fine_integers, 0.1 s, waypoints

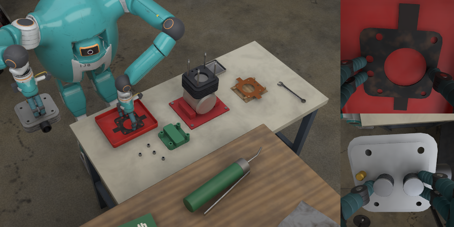R 437 -344 374, -5 0 -100, 100 -1 -5, 56, tips 0 -38 145, 12 36 147, -12 35 147. L 394 18 21, -1 0 -100, 100 -2 -1, 85, tips 0 52 146, 12 -50 147, -12 -50 147. Base. Camera 1465 -461 1374, -55 37 -75, 56 83 -1
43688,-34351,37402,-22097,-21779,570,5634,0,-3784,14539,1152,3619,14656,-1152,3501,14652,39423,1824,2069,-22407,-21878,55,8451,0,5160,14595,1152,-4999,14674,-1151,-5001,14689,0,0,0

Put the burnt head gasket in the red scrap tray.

43583,-34313,37846,-22106,-21739,481,4229,0,-1051,13746,1152,1380,14156,-1152,1378,14159,39383,1857,2135,-22414,-21887,39,10515,0,6346,14503,1151,-5910,14627,-1151,-5912,14641,-3,-41,0
